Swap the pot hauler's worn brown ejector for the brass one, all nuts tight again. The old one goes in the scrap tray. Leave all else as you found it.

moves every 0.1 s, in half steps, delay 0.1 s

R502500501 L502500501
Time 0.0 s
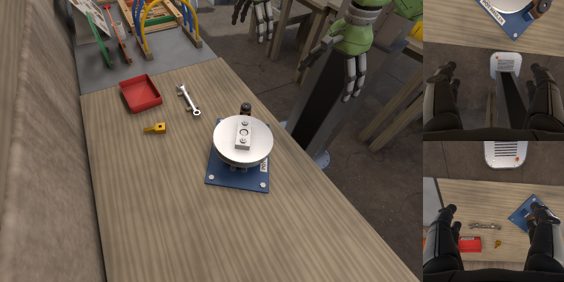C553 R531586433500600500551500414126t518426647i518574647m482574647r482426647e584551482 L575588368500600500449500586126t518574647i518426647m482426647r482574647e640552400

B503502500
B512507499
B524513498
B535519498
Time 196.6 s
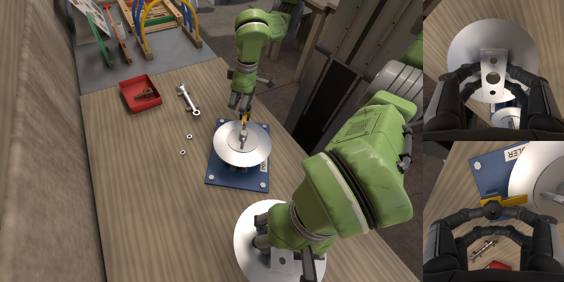C553 R524626381500600499448500415023t518480630i518519630m482506629r482494629e563581446 L533610273500600500401500515035t518525646i518474646m482474646r482525646e585565328

hold
hold
R504500504500526500500
R507500508500548500500
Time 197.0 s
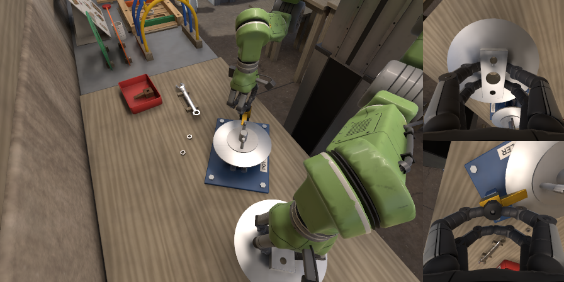C553 R524626382500600499442500419023t519480631i518519630m482506630r482494630e563581446 L533610273500600500401500515035t518525646i518474646m482474646r482525646e585565328

R505500507500538500500
hold
hold
hold
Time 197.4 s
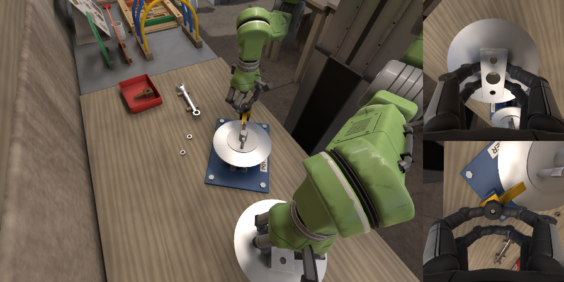C553 R524626382500600499430500429024t519480631i518520631m482506630r482494630e563581447 L533610273500600500401500515035t518525646i518474646m482474646r482525646e585565328

Rt500505498i500493497m500494497r500506497
Rt500501500i500499500m500499500r500501500
Rt500499500i500501500m500501500r500499500
Rt500498500i500501500m500502500r500498500
R502500501t500498499i500502500m500502499r500498499
Rt500498500i500502500m500503500r500497500
Rt500493501i500508500m500512500r500488500
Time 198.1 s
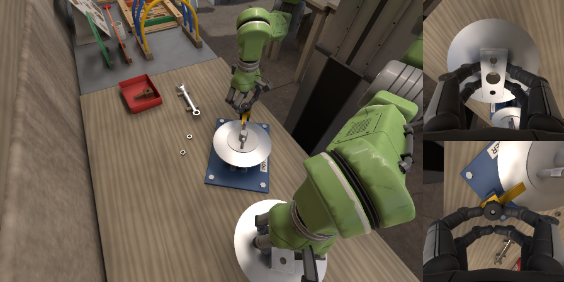C553 R524626382500600500429500430030t519477631i518522631m482509630r482491630e563582446 L533611273500600500401500515035t518525646i518474646m482474646r482525646e585565328

Rt500492500i500509499m500517500r500483500
Rt500496500i500505499
Rt499501499i500500499
Rt499504499i500497500
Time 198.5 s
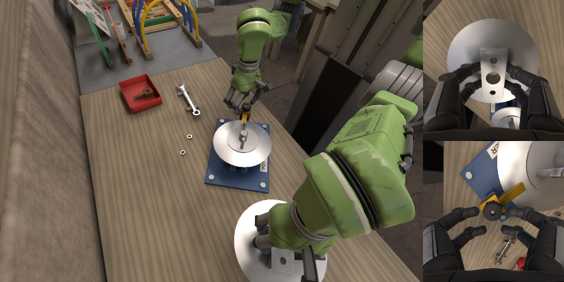C553 R524626382500600500429500430043t519470631i518529630m482524630r482476630e563581446 L533610273500600500401500515035t518525646i518474646m482474646r482525646e585565328

hold
R501496503m500501500 L500494509
R501490503 L498492521
R501482503 L497492541
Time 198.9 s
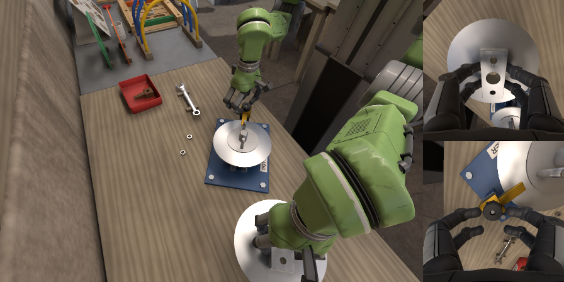C553 R524625382500600500429500430037t518474630i518527630m482526630r482474630e563581446 L532611275500600500401500515035t518525646i518474646m482474646r482525646e585565329

R503472504 L493490563
R497468505500494500500t500504500i500495500m500496500r500504500 L490490582
R483466507500480500500 L490490591
R462474510500458500500t501500500i500499500m500499500r500501500 L489490593
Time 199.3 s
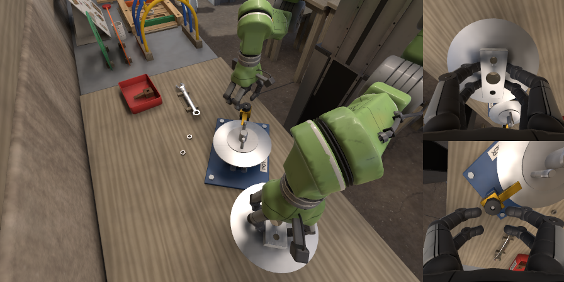C553 R523619382500600499434500425031t518477630i518523630m482523630r482477630e562580444 L530610290500600500401500515035t518525646i518474646m482474646r482525646e590567336

R438484512500432500500t500502499i500496498m500495498r500505498 L488490595
R422492512502412501500t500499500i500499500m500499500r500500501 L486490594
R414496515501400503500t500502500i500495499m500495499r500505499 L488492595
R410496515499396502500t500501501i500500501m500501501r500499501 L488492595
